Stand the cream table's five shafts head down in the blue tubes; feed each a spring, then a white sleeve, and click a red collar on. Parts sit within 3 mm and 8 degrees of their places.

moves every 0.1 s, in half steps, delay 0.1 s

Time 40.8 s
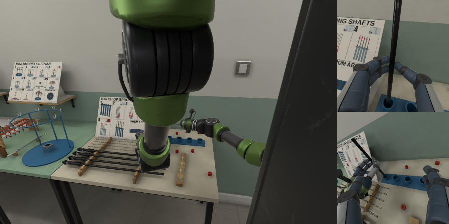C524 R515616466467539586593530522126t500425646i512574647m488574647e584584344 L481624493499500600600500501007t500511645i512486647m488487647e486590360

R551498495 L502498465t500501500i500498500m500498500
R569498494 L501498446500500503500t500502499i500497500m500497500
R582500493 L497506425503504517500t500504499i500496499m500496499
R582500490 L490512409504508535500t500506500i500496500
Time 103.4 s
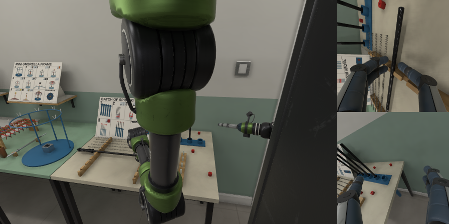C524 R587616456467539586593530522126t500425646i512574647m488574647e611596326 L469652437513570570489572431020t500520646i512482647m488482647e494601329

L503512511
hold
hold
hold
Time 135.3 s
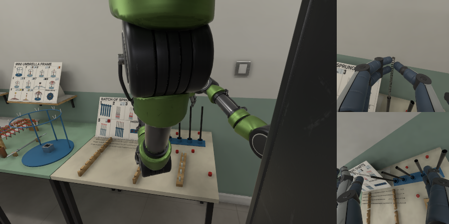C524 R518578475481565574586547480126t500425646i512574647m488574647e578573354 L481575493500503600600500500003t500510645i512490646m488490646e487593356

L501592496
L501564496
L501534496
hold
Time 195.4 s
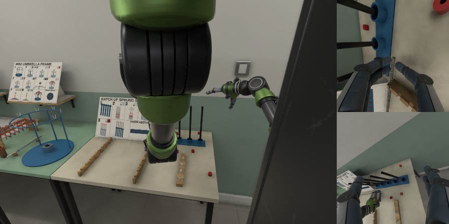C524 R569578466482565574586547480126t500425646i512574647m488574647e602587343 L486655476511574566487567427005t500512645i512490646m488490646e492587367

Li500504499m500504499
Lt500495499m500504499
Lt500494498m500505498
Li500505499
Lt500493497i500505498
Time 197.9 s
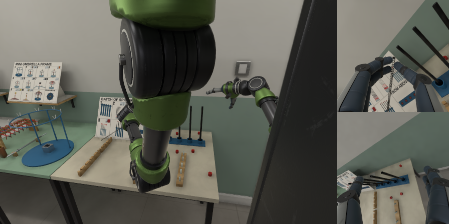C524 R569578466482565574586547480126t500425646i512574647m488574647e602587343 L467591478517500599561579490003t500511645i512491646m488491646e482595349

L475336497499496465500
L490334493498496466500
L511336492498498466500
L530338491496498465500
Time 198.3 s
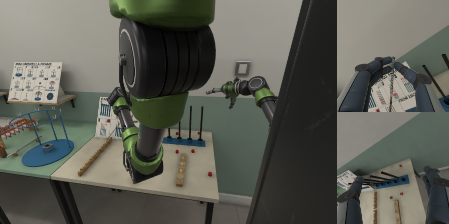C524 R569578466482565574586547480126t500425646i512574647m488574647e602587343 L462565478513498599576564491003t500511645i512490646m488491646e477591356

L554344489498498463500
L569350488496496462500
L585354487495496460500
L594354487495496460500
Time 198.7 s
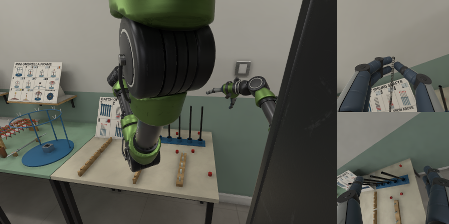C524 R569578466482565574586547480126t500425646i512574647m488574647e602587343 L471539477511498599588547492003t500511645i512490646m488491646e477587363

L598356486496494459500
L599356484496494459500
L599356484496494459500
L598356486496496459500
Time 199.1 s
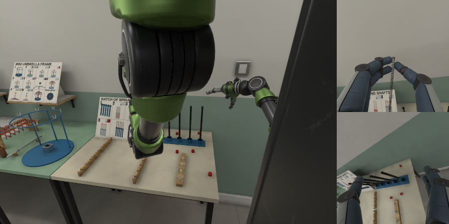C524 R569578466482565574586547480126t500425646i512574647m488574647e602587343 L486516476507499600597525494003t500511645i512490646m488491646e481581374

L599362490495496460500
L595370497495496460500
L590386513491496462500
L583402528489496463500
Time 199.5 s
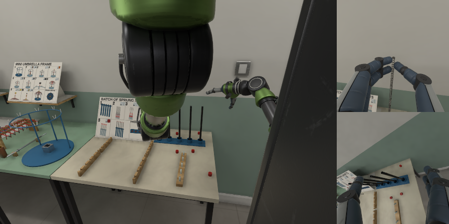C524 R569578466482565574586547480126t500425646i512574647m488574647e602587343 L501494475504501600600503496003t500510645i512490646m488491646e488570386

L576424549485496467500
L567446566483496471500
L554468579483496477500
L544484583483498480500
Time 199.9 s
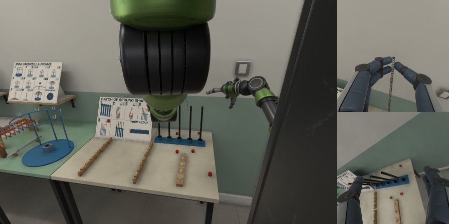C524 R569578466482565574586547480126t500425646i512574647m488574647e602587343 L513482484502510600599484499003t500510645i512490646m488491646e497558396

L531498575486498486500
L522504563487500490500
L514506543492500494500
L508504526496500496500
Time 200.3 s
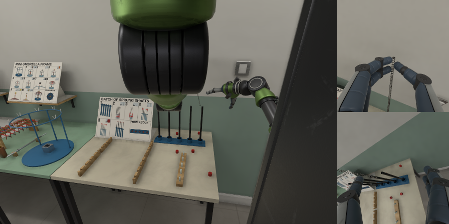C524 R569578466482565574586547480126t500425646i512574647m488574647e602587343 L519482496503518598597476502003t500510645i512490646m488491646e500551400

hold
hold
L501498499
hold
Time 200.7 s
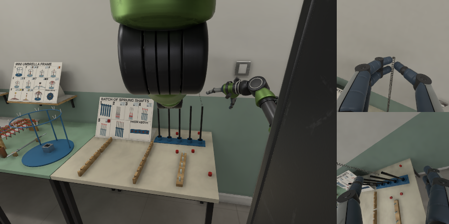C524 R569578466482565574586547480126t500425646i512574647m488574647e602587343 L519483499503519598597475502003t500510645i512491646m488491646e500551400

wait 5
L501498496
hold
hold
hold
L506500497
L507502499
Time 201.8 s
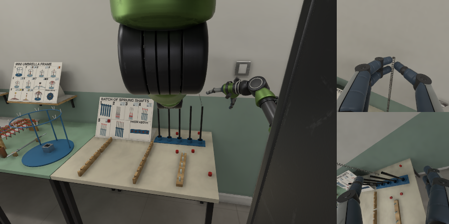C524 R569578466482565574586547480126t500425646i512574647m488574647e602587343 L519483499503519598597475502003t500510645i512491646m488491646e500551400

L511504500
L511504500
L513504502
L510504502
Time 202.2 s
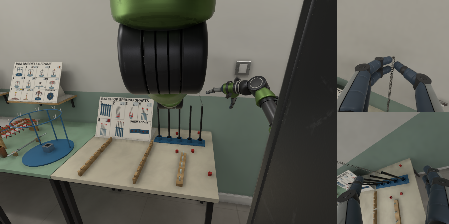C524 R569578466482565574586547480126t500425646i512574647m488574647e602587343 L521484500503519598597475502003t500510645i512491646m488491646e501551400

L506504500
L501504501
L497506500
L496506501
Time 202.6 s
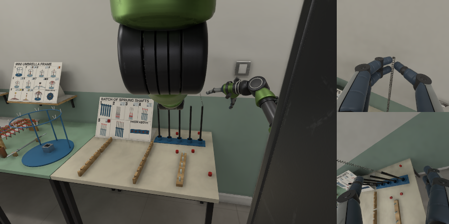C524 R569578466482565574586547480126t500425646i512574647m488574647e602587343 L521485500503519598597475502003t500510645i512491646m488491646e501552399

L496506501
L496504501
L497504500
L499506499
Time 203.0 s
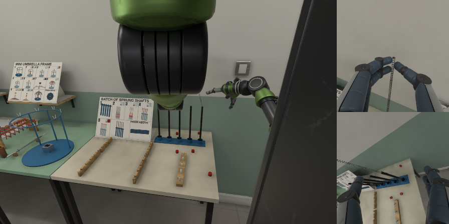C524 R569578466482565574586547480126t500425646i512574647m488574647e602587343 L520486501503519598597475502003t500510645i512491646m488491646e500552399

L501506496
hold
hold
hold
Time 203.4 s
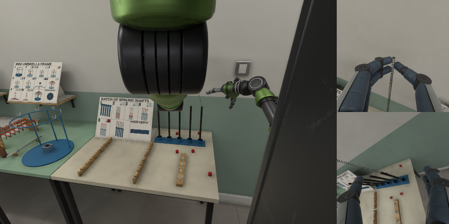C524 R569578466482565574586547480126t500425646i512574647m488574647e602587343 L520487501503519598597475502003t500510645i512491646m488491646e500553399

R503502494503498494500 L513496490500500503500
R504506493504496487500 L524492482503500506500
R509514489510494476500 L549486467507500510500
R512520486515492466500 L570484451511500517500
R512526483518490461500 L590484438515500521500
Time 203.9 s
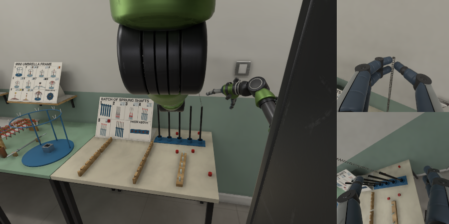C524 R570580465486564576590540484126t500425646i512574647m488574647e602588341 L525486498502517599598478502003t500510645i512491646m488491646e505554398

R514526483518488458500 L599488432515500524500
R513528482516488456500 L599500432515500524500
R513530482516488456500 L591514439515500521500
R513530482518486455500 L574540450512500519500
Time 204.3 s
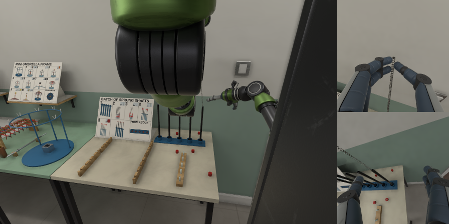C524 R572584463495559581598518493126t500425646i512574647m488574647e601591337 L540485488501509600600491500003t500510645i512490646m488491646e516559393

R513530482516484456500 L556568460510500513500
R513528482515484455500 L537598472506500509500
R514530480515484455500 L521620482503500506500
R513530479513484456500 L510634490
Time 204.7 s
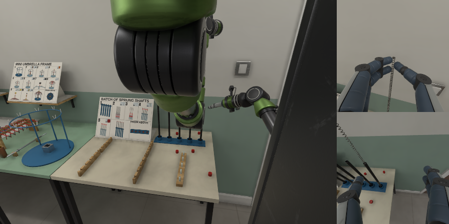C524 R575589460502551586600493502126t500425646i512574647m488574647e601593333 L549497482500503600600499500003t500510645i512491646m488491646e519571383

R513530479513482456500 L503642494501500501500
R513530479511482456500 L501646496
R516528479511482456500 L500646494
R514530478511480456500 L500646494
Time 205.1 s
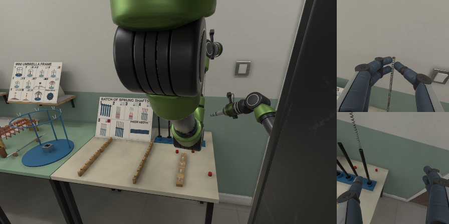C524 R577594457505544590594468510126t500425646i512574647m488574647e601595328 L550520481500503600600500500003t500510645i512491646m488491646e515584369

R516530476511480456500 L499646496
R516530476508478456500 L500648497
R517530478508478456500 L500646497
R517530478508478456500 L500648497
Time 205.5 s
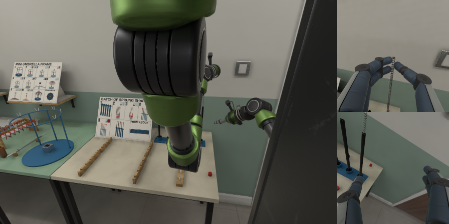C524 R580599454504537593581445518126t500425646i512574647m488574647e602597324 L550544481500503600600500500003t500510645i512491646m488491646e511593356

R516532476506478458500 L500648497
R514530475506476458500 L499646496
R514530475503476458500 L499644496
R516530476503476458500 L499636496
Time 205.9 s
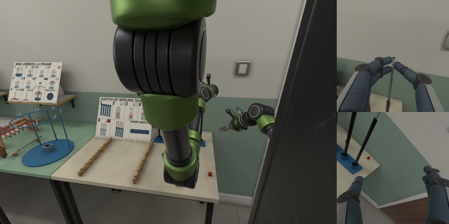C524 R582604450501533594563426525126t500425646i512574647m488574647e603598319 L550569481500503600600500500003t500510645i512491646m488490646e508597347

R516530476502476459500 L499624496
R513526479502480467500 L500594497
R510520482500484475500 L500566497
L500534497
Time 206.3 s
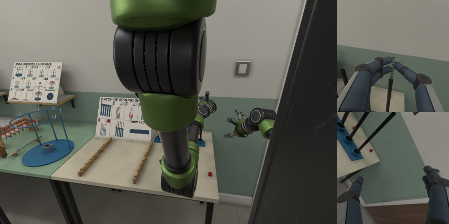C524 R584609447495532595542415531126t500425646i512574647m488574647e604599316 L550588481500503600600500500003t500510645i512491646m488490646e507598343

hold
hold
hold
hold
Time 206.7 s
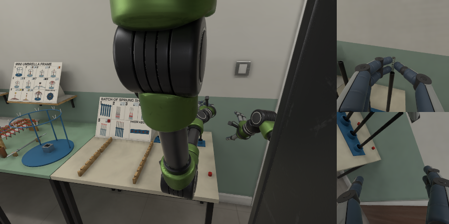C524 R585610446494533594537413532126t500425646i512574647m488574647e604599316 L550591481500503600600500500003t500510645i512491646m488490646e507598343

hold
hold
R500498500 L500496500
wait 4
R502504493500494492500t500508500i500492500m500492500 L502498490t500497499i500503499m500503499
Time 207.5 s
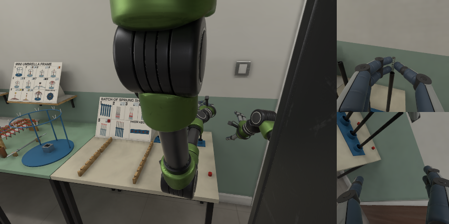C524 R585610446494533594537413532126t500425646i512574647m488574647e604599316 L550591481500503600600500500003t500510645i512491646m488490646e507598343

R507512487500488483500t500512500i500488500m500488500 L502496479t500499500i500501500m500501500
R512524478498478469500t500511500i500489500m500489500 L503496463t500502500i500498500m500498500
R519532471498468458500t500510499i500490499m500490499 L496498450t500503500i500497500m500497500
R522538465495462449500t500511500i500489500m500489500 L475506443499496501500t500504500i500496500m500496500
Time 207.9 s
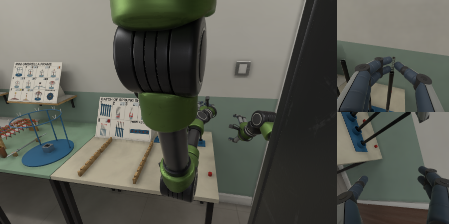C524 R586614444489534593520409536106t500438646i512561647m488561647e604600315 L550591477500503600600500500006t500512646i512489646m488489646e506599339

R525542462495458446500t500511500i500489500m500489500 L447516440499492501500t500505500i500496500
R523542461492456446500t500512500i500488500m500488500 L419526442499488501500m500497501
R523544458489456446500t500511500i500489500m500489500 L398534443499484501500i500498500m500498500
R523542458487456449500t500511500i500489500m500489500 L386536446499482501500i500498501
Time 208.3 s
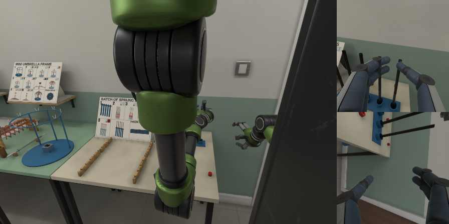C524 R590621437478543588483410540078t500452646i512547647m488547647e605600311 L539595467495504600600500505014t500517646i512485646m488485647e502602328

R525542457484454449500t500512500i500488500m500488500 L383538446496480501500m500499500
R527542457481454452500t500512500i500488500m500488500 L382538445496480501500
R526544455478454452500t500512500i500488500m500488500 L382538445496478501500
R526542455475454454500t500512500i500488500m500488500 L383538443496478501500m500499500
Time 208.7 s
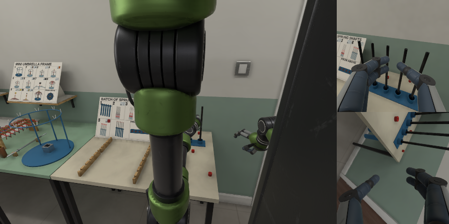C524 R594628430471558576448424539051t500465646i512534647m488534647e605601310 L519601459484506598599501516016t500517646i512484647m488485646e499602316

R526542452474452456500t500512500i500488500m500488500 L389536443496478501500
R526538452472452457500t500512500i500488500m500488500 L407528451497480503500
R526538449468452459500t500504499i500497499m500497499 L430522462499484501500
R526536449465452461500t500503500i500497500m500497500 L458512477
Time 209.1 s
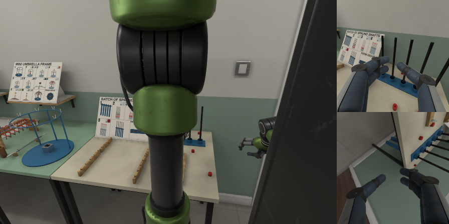C524 R598636422469576557422445531026t500478646i512521647m488521647e605600311 L503606451473508596596503527016t500517646i512484647m488484646e498602306

R526536449464454463500t500503499i500498499m500498499
R528534448461454466500t500506498i500495499m500495499
R528532445459454467500t500501500i500499500m500499500
R526528444457454470500t500503500i500498500m500498500
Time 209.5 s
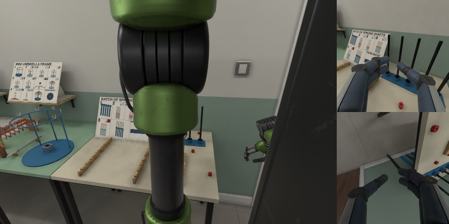C524 R603642413474592531407468517020t500482644i512519646m488519646e605600314 L500607450471508595596503529016t500517646i512484647m488484646e499602305

R525524442454454470500t500499501
R525520442452456471500t500502500i500498500m500498500 L500498497
R523518441452458474500t500499500i500499500m500499500
R521514449461466480500
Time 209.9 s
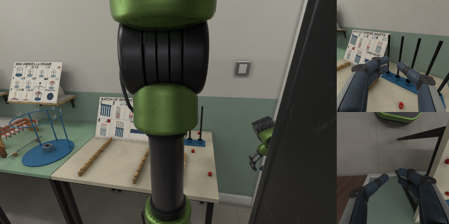C524 R607646403486599500401486498018t500482645i512518646m488518646e604599317 L500607450471508595596503529016t500517646i512484647m488484646e498602305

R516508462469474485500
R510504476
R504502487490492496500
hold
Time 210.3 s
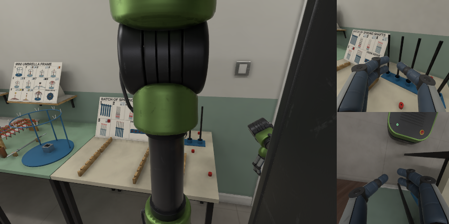C524 R609648398493599486401491488019t500481645i512518646m488518646e604599318 L500607449471508595596503529016t500517646i512484647m488484646e498602305

hold
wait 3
L499500499
hold
hold
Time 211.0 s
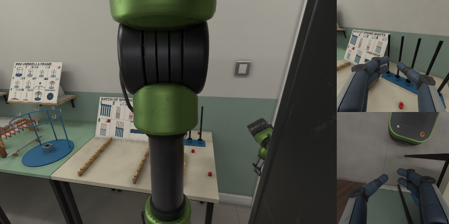C524 R609648398493599485401491488019t500481645i512518646m488518646e604599318 L500607450471508595596503529016t500517646i512484647m488484646e498602305

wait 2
R500490497e500492500 L500490497e500492500
R500476497e500476500 L500476497e500478500
R500458500e500460503 L500456497e500460500
R500442500e500450503 L500440497e500450503
